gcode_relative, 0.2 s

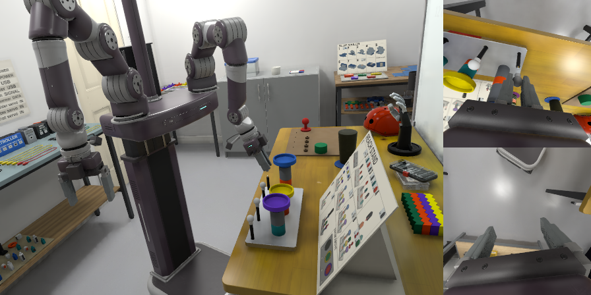R 174 -445 982, 0 -1 -100, 78 62 0, 94. L 381 115 861, 37 14 -92, -35 94 0, 20. Base. Camera 930 -759 1364, -61 70 -37, 78 61 -13

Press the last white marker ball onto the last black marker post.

T1 G91 G1 X0.1 Y0.3 Z0.1
T2 G91 G1 X0.8 Y-0.8 Z-3.1 A0.0 B0.0 C0.0 S0.0
